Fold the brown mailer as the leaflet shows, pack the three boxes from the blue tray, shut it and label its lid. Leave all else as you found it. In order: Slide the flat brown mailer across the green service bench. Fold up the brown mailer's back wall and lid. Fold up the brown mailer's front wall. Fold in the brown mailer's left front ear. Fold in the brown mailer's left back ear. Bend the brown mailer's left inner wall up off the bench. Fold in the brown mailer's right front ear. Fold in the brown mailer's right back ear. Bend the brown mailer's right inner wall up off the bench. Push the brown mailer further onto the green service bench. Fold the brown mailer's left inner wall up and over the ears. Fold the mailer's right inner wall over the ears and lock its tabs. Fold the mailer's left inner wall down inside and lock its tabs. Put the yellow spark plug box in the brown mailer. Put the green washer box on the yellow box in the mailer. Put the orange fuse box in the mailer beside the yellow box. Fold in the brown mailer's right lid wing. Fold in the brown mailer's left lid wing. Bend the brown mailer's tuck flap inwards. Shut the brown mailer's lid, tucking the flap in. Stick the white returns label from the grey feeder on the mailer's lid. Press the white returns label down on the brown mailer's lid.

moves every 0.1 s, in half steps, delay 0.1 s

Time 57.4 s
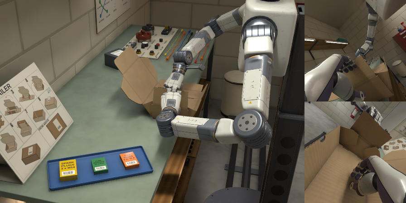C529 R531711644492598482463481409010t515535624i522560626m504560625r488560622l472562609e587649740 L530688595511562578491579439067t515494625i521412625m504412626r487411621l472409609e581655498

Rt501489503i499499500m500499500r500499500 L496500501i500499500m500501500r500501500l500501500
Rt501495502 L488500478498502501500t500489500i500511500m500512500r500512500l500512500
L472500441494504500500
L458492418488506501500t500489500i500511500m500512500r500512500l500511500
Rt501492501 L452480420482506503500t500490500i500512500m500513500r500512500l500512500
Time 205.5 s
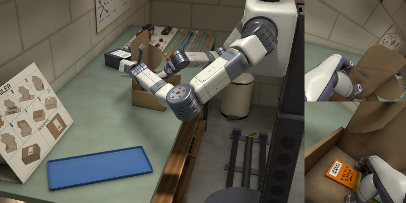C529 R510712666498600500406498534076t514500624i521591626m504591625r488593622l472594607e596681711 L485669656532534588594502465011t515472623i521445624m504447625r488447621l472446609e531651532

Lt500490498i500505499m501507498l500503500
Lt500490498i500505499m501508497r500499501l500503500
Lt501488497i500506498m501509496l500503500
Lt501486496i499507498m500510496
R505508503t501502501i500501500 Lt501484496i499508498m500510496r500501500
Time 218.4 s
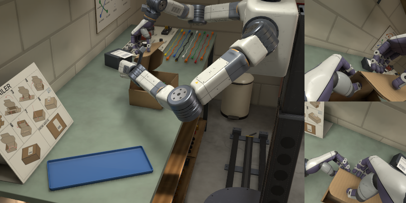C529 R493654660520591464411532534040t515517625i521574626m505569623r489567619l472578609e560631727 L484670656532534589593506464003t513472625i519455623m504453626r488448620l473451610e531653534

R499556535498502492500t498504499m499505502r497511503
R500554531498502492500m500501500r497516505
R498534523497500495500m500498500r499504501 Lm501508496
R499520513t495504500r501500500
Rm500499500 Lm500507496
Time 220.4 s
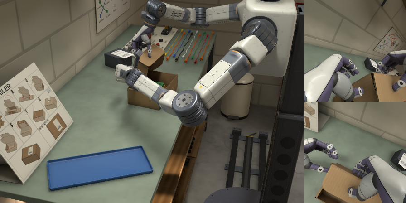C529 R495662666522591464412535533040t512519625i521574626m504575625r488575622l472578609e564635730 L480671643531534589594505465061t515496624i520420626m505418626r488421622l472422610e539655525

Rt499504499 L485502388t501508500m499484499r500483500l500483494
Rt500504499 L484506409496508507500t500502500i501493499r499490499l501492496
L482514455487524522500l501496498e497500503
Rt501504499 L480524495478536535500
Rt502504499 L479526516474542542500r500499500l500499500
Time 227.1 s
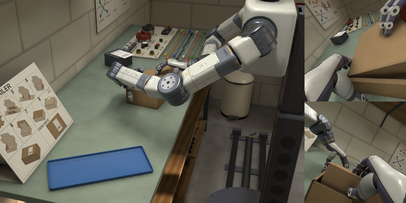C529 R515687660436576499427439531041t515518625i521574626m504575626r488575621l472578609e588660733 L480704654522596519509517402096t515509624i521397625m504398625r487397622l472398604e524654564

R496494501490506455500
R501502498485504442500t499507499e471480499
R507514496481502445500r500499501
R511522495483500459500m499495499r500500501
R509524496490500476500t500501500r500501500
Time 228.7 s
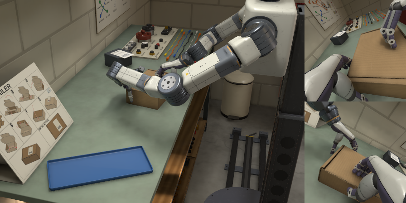C529 R519694659476596488409482539039t515519624i521574626m504573625r488575621l472577609e585658732 L479704654522596519509517402090t515506624i521401626m504400625r487399622l472400605e524654564

R503448497498500501500t501517497i500490498m500497500e483480505 L471470483t500488500i500511500m500512500r500511500l500509504
R511412495t501519496i500490498m500495499e472472503 L469442467t500491499i500509499m500512500r500511500l500510502
R505414519503504503500t500495501i500503501m500499500 L471414452t500490499i500509499m500512500r500512500l500516501e479458458
R484448564513510509500 L477398442t500488500i500511500m500512500r500511500
R462484607518514514500t499487503 L503412464506498507500t500488500i500512500m500512500r500512500l500511500
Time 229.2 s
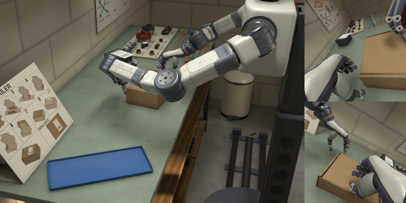C529 R519679663473596491411479541028t516527624i521569625m504571625r488572621l473575609e582652735 L472688645522596519508517402051t515487624i521420625m504421625r487419622l472422609e520646558

R452498626521516515500 L544440511518494520500t500490500i500512500m500512500r500512500l500513500
R453500628521518517500e543464547 L581466547527492530500t500491500i500512500m500512500r500512500l500513500
R452500626521518517500 L596470560532490535500t500491500i500512500m500512500r500513500l500511500
R453498622521518517500 L578476546528492530500t500490500i500508500m500505500r500506500
R453500620521516515500 L543488524t500491500i500506500m500505500r500506500
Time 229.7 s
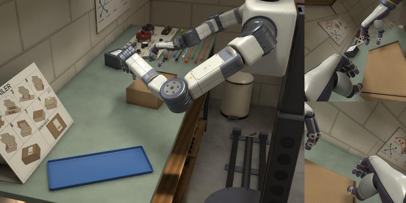C529 R506678695461591513422459548034t515522625i521571626m504571625r488572621l472575609e592644746 L488677654498592538508538408018t515472624i521438626m504438626r487437622l472438609e528653543

R451500622521516517500e526480522 Lt500497499i500503499m500502499
R450502625521518517500e522480519 L499502502t501490497i500508498m500506499r500503500
R451504622519518518500 Lt500498499i500502499m500501499
R452508618521516517500 Lt501491498i500504499m500502499
R451524606519512516500 Lt499503502i500497502m500498501
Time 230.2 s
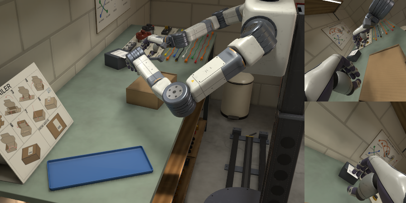C529 R494678726452581534436441549034t515522625i521571626m504571625r488572621l472575609e597641750 L489677655497591540508541409004t516463623i521444624m504442624r487440622l472439609e528654542

R448550586517508516500 L500500500t500499500i499500500m500501500
R447574566512506515500e475532476 Lt499505502i500497501m500498501
R451588548512502513500e466538465 Lm500499500
R463572531509500510500
R480542511 Lt500501500
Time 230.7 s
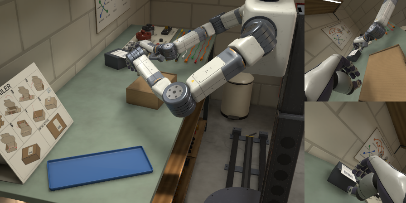C529 R482694743445570545445429544034t515522625i521571626m504571625r488572621l472575609e592648744 L489677655497591540508540409009t515466624i521441625m504441625r487440622l472439609e528653542

R494512500
hold
R501502498
hold
hold
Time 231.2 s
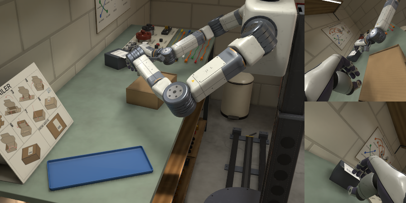C529 R481695744444570545446428544034t515522625i521571626m504571625r488572621l472575609e592649743 L489677655497591540508540409010t515466624i521441625m504441625r487440622l472439609e528654542

hold
L502498499
hold
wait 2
R484504517506500507500
R467506531509500512500
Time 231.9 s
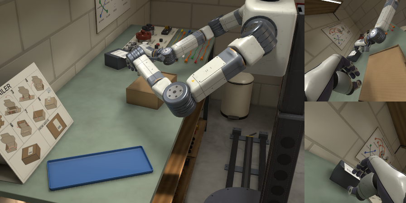C529 R481695744444569546446428544034t515522625i521571626m504571625r488572621l472575609e591649742 L489677655497591540508540409010t515466624i521441625m504441625r487440622l472439609e528653542

R462508537510500514500
R466506529509500510500
R471504524506500509500
R476502521506500507500
R485500514503500505500
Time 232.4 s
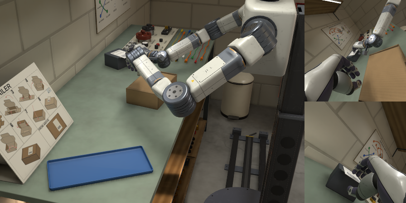C529 R472697751438560550453420538034t515522625i521571626m504571625r488572621l472575609e586652737 L489677655497591540508540409010t515466624i521441625m504441625r487440622l472439609e528653542

hold
hold
hold
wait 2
Rt500507500i500494500m500496501r500495500l500496500
hold
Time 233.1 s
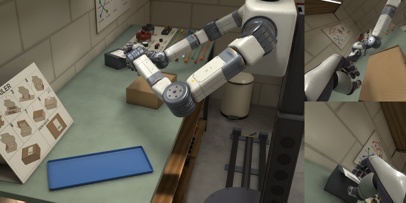C529 R471697753437559551455419537032t515523625i521570626m504571625r488571621l472574609e585652737 L489677655497591540508541409010t515466624i521441625m504441625r487440622l472439609e528653542

Ri500494500m500495500l500495500
Rt500505500i500494500m500494500r500495500l500495500
Rt500505500i500494500m500494500l500495500
Ri500494500m500494500r500495500l500495500
Rt500505500i500494500m500494500r500495500l500494500
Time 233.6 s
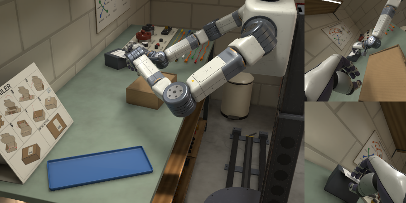C529 R471697753437559551455419537013t515532625i521560626m504562626r488563621l472566609e585652737 L489677655497591540508541409010t515466624i521441625m504441625r487440622l472439609e528653542

Rt500505500i500494500m500494500r500495500l500494500
Rt500505500i500493500m500494500r500495500l500494500
Rt500505499i500493499m500494499r500495500l500494500
Rt500505500i500499499m500496499r500495500l500494500
Rt500506499m500499499r500495500l500494500
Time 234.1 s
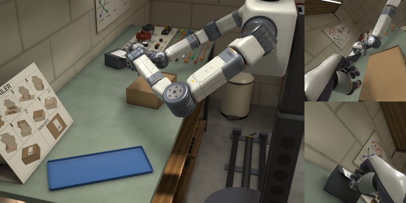C529 R471696753437559551455419537003t515537625i521554626m504555626r488555622l472557610e585652737 L489677655497591540508541409010t515466624i521441625m504441625r487440622l472439609e528653542

Rt500505498i500495498m500497498r500491500l500492500
Rt501508497i500492498m500496498
Rr500498499
Rr500497499
Rt501509497
Rt501510497i499494498r500498499
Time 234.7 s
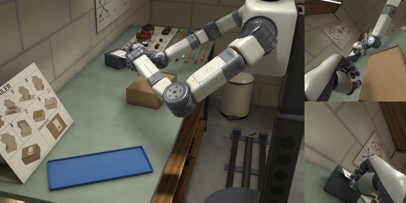C529 R471696752437558551455419537000t515537625i521552626m504554625r487551622l472549610e585652737 L489677655497591540508541409010t515466624i521441625m504441625r487440622l472439609e528653542

Rt501511496m500497499r501497499
Rt501512496i499493498
Rt501513495i499492497
R500502500t501514495m500496498
R502496499t501515494i499491496
R505486497
R511474493
R515462488e514480523
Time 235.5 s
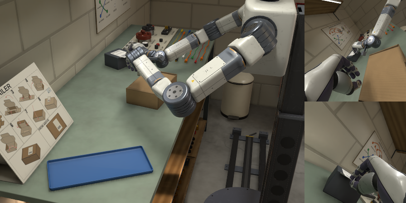C529 R471694752437558551455419537000t515539624i521552626m504552624r488550623l472549610e586651738 L489677655497591540508540409010t515466624i521441625m504441625r487440622l472439609e528654542

R521442484t501512496r500496498e516472529
R520424482501500502500
R524412475503498503500t502508498r500499499
R530408463503498505500t502506498i500492497m501499500
R540430440503496505500t502508498e522480521
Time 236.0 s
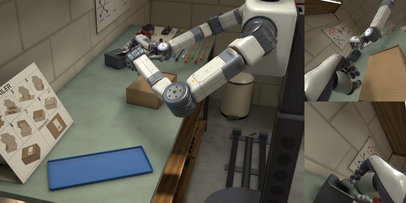C529 R477678747436557551455418536000t515541624i520551625m504551624r488547621l472549610e592644746 L489677655497591540508541409010t515466624i521441625m504441625r487440622l472439609e528654542

R546462416503492505500t501510497i499491497e517494510
R550488400503488503500t501511496i499491496m500497499e513508501
R549498394503488503500i499490496e509520494
R549502396503490503500t502512496e501522489
R551502394503488503500e496522486
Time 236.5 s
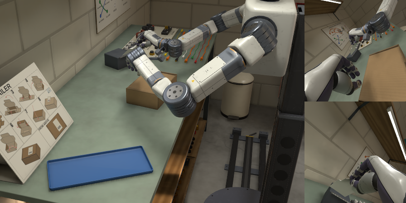C529 R488670725430553548456415530000t515540624i521551625m504551625r488548621l472549610e595646746 L489677655497591540508541409010t515466624i521441625m504441625r487440622l472439609e528654542

R549500394501488504500
R551502394501488504500
R551502394501490504500
R549500396503488503500e484534469
R549500394503488503500e479534466
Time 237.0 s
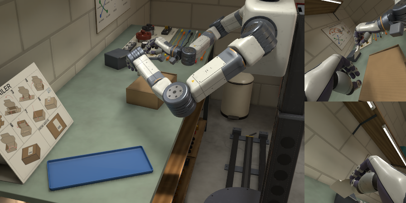C529 R501670699424551542456414525000t515541624i521551626m504551625r488548621l472549610e593654741 L489677655497591540508540409010t515466624i521441625m504441625r487440622l472439609e528654542

R549500396503488503500e480536462
R549500396501488504500e480540454
R545498405501490504500e480538454
R531500436501494504500t501509497r500501500
R513500472t501507498
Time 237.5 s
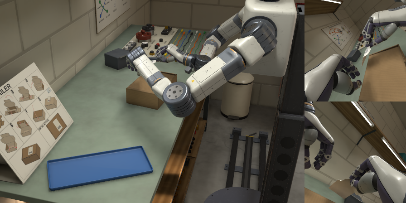C529 R512669674419548535456412519000t515541624i521551626m504551625r488548621l472549610e588663731 L489677655497591540508540409010t515466624i521441625m504441625r487440622l472439609e528654542

Ri499491497
Rt501507498i499492497m500498499
hold
R498510501
R494526502
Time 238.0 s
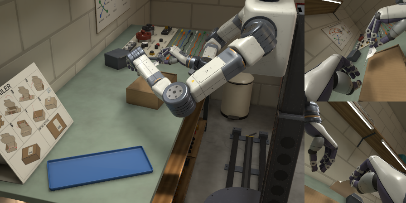C529 R513669672419547535457412519000t515540624i522550625m504551625r488549621l472549610e588663730 L489677655497591540508540409010t515466624i521441625m504441625r487440622l472439609e528654542

R494536502
R495538503
R499534502
R502530499
R507528496e503504495 L506506521
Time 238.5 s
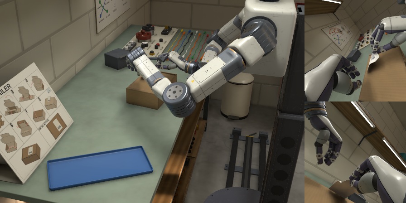C529 R512678673419547535457412519000t515540624i522550625m504551625r488549621l472549610e590666729 L489677655497591540508540409010t515466624i521441625m504441625r487440622l472439609e528654542

R511530495 L518520559
R513534495 L526530592
R515536496 L530536606
R517534494 L527538594
R518532491 L525542572
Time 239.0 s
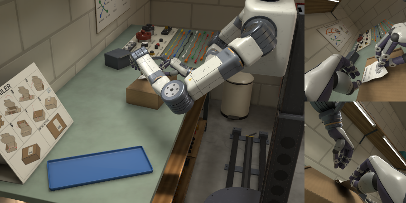C529 R515686672419547535457412519000t515540624i522550625m504551625r488549621l472549610e592668727 L494683673497592540508540409010t515466624i521441625m504441625r487440622l472439609e527658558

R516524492 L516542545
R509514496 L511540526
Rt503508497 L505534511
L503528503e502506501
L500516500
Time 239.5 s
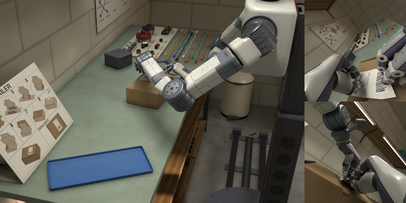C529 R518690670419547535457412519000t515539624i521550625m504551625r488549621l472549610e594670726 L497692682497591541508541409008t515464624i521441625m504441625r487440622l472439609e529661564

L500514500
Lt499504502
Lt499505502
Lt499506502
Rt502506498i499495498m500499499 Lt499508502
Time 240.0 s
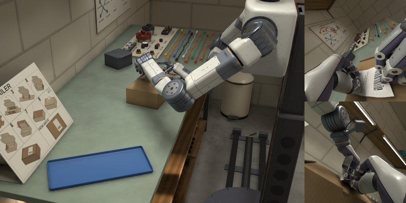C529 R518690670419547535457412519000t515539624i521550625m504551625r488549621l472549610e594670726 L497692681497591541508541409005t516461623i521441625m504441625r487440622l472439609e529661564

R498496501t500502500i500498500m500499500
R497492503t500499500i500501500m500501500r500501500l500501500 Lt499509502
R497492503t500497500i500503500m500503500r500504500l500504500 Lt499510502
R499496502t500495500i500508501m500506500r500506500l499505500 Lt499510503
R508496498t500490500i500512500m500510501r500508500l499513500 Lt498511503
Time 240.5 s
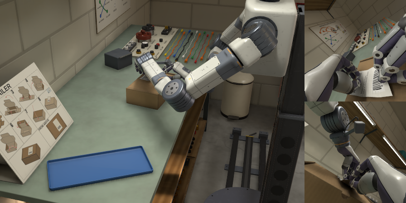C529 R517688670419547535457412519000t515537624i521551625m504553624r488551621l473551609e593670726 L498692682497591541508541409006t515462623i521441625m504441625r487440622l472439609e529661564

R519494493t500491500r500508500l500510500
R533490491t500493499r500508501e527512499 Lt498511502
R542486493l501505500e538512504 L499512498t496511502
R551482505e555512512 L502500499t494511502
R554476523499496498500t500501499r500501500e560496532 L510488497t493511502
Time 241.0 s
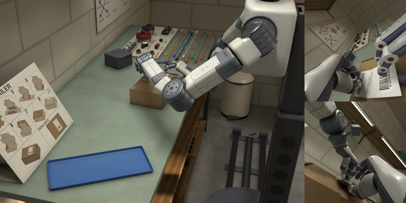C529 R523686670419547535457411519022t516525624i522563625m504562625r488562622l473563610e600672727 L498691682497591541508541409008t519464624i521441625m504441625r487440622l472439609e529660564

R546474556499488488500t499504500e565454576 L530486490t493510501
R531472587497476480500t500505500e566404611 L547494482
R524472601495470474500e574364625 L543510483t501495499
R525472603495468472500 L526522489t503492499
R523472604495470472500 L511522495t503492499
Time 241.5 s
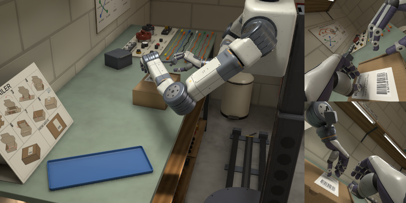C529 R532680686422559521443419512017t515530624i522563625m504562625r488563622l473565610e618648751 L505691679496591541508541409015t512471625i521441625m504441625r487440622l472439609e531663559

R521474602495470472500 L506518498t503496499
R521474602493470473500 L508500498t503500500
R519474596493470475500 L515484496t503502501
R515482564495480483500 L534480487t502503501
L548490479t500502500
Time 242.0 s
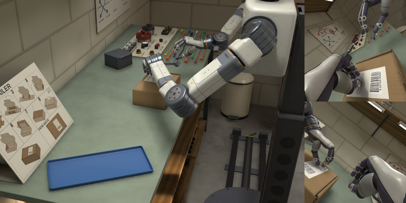C529 R538674710434575499425434499017t515531624i522563625m504562625r488563622l473565610e642612759 L508690678497591540508540409008t516464624i521441625m504441625r487440622l472439609e532663557

L542510481t499501500
L524522488
L509524496
L502518499
R501502502
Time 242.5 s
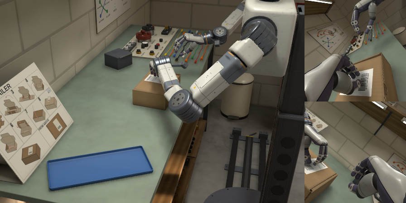C529 R539674711436577498423436498017t515531624i522563625m504562625r488563622l473565610e643611759 L516692674497591541508541409007t515463624i521441625m504441625r487440622l472439609e535666553

Lt500503501
Lt500505502
hold
Lt500506502
Lt500507502
Lt500508502
hold
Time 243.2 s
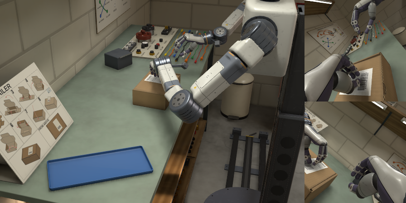C529 R539674711436576498424436498017t515531624i522563625m504562625r488563622l473565610e643611759 L516692674497591541508541409006t515462624i521441625m504441625r487440622l472439609e535666553

R497500503 Lt500509502
Lt500510502
hold
Lt500510502
Lt500511502
L501506502
L501494502t500511503
L505484503500496500500t501511503
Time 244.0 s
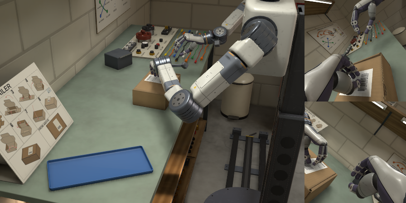C529 R538674712436577498424436498017t515531624i522563625m504562625r488563622l473565610e643611759 L516692675497591540508541409010t515466624i521441625m504441625r487440622l472439609e535666554

R500500500 L512480505500490500500
L520484505500488500500t500501500
R502500499 L525496500t500494498
L522510496t500492498
L514522496
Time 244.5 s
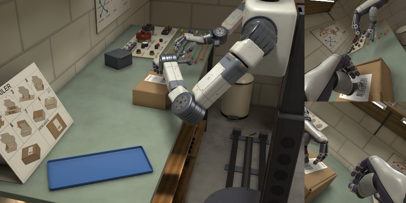C529 R539674712436576498424436498017t515531624i522563625m504562625r488563622l473565610e643611759 L520690675494591540513541410013t515469625i521441625m504441625r487440622l472439609e539670554

L506524498
L501522498
L499516498t499500500
hold
Lt499503501
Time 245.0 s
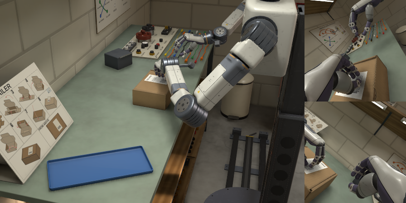C529 R539674711436576498424436498017t515531624i522563625m504562625r488563622l473565610e643611759 L521692674494591541513541410006t515462623i521441625m504441625r487440622l472439609e540671553

Lt499505502
hold
Rt500494501i499507500m500507500r500507500l500507500 L499506502t499514502i500493500m500494500r500494500l500493500
Rt500482501i499519500m500519500r500517500l499518500 L499488502t499529501i500483500m500484500r500482500l499484500
Rt500476500i500523500m500525500r500523500l498523500 L498464499t500543499i500474500m500478500r500475500l500473500
Ri500518500l500517499 L493438481t500544497i500478500m500483501
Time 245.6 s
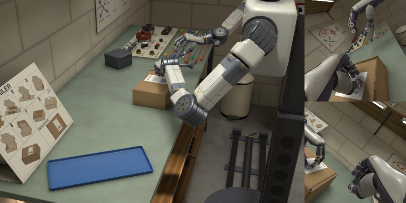C529 R539674712436577498424436498039t515520625i521575626m504574626r487574622l472577610e643611759 L521691675494591540513541410030t515476625i521430626m504430625r487429622l472427610e539670553

Rr500510500 L485424460502496501500t500522497m500486500r500488499
Rl501502499 L482442430507486502500t500498500m500492500r500494499l501497499
Rr500502500 L482470408512472505500t500488502
L483490395514464507500t500489502
L484490392514464507500
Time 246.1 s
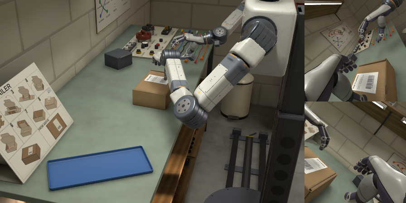C529 R538674712436576498424436498067t515506624i521588626m504588625r487588622l473587610e643611759 L517678660487589544524546414070t515498624i521413625m504412625r487411621l473410609e545669537

L482490393514464507500
L483492395515462509500
L481494395513462509500
L483492395512462507500
L480492394514462507500
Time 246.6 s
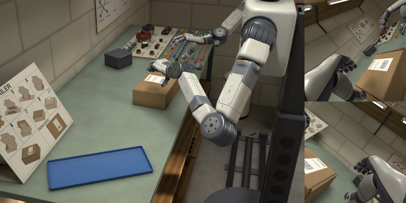C529 R538674712436576498424436498067t515506624i521588626m504588625r487589622l473587610e643611759 L512675633466582547545558432067t515495625i521413625m504412625r487411621l473410609e568671517

L482494401514464507500
L489496435508476506500
L495498472
hold
hold
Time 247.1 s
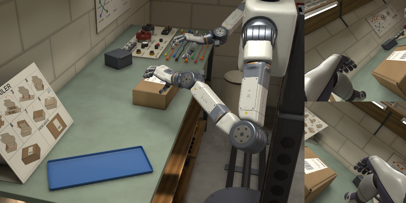C529 R539674711436576498424436498067t515506624i521588626m504588625r487589622l473587610e643611759 L509673617454577545554564446067t515495625i521413625m504412625r487411621l473410609e583671512

hold
hold
hold
R501498498
hold
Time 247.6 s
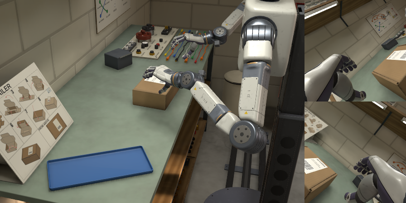C529 R539674711436577498424436498067t515506624i521588626m504588625r487589622l473587610e643611759 L508674617454577545555564446067t515495625i521413625m504412625r487411621l473410609e583671512

hold
hold
hold
hold
hold
